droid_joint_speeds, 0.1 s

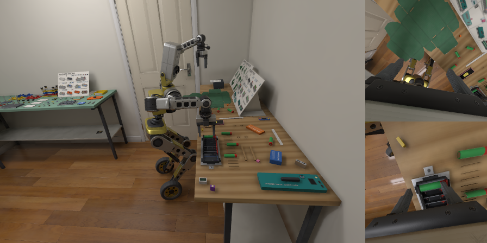R joints 63 136 -63 122 -71 85 -80, 158 -514 42, 2 -1 -100, 94 -35 2, 72. L joints 157 13 -119 70 -28 108 -119, 357 81 328, 0 0 -100, 21 -98 0, 110. Torso joints 230. Base. Camera -163 -1367 612, 18 87 -46, 96 -25 -9

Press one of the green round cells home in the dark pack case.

[-0.01, 0.02, 0.14, -0.02, 0.08, 0.10, 0.00, 0.34, 0.01, 0.02, 0.00, 0.02, 0.00, 0.00, 0.00, 0.00, -0.001, 0.000, 0.000, 0.00]
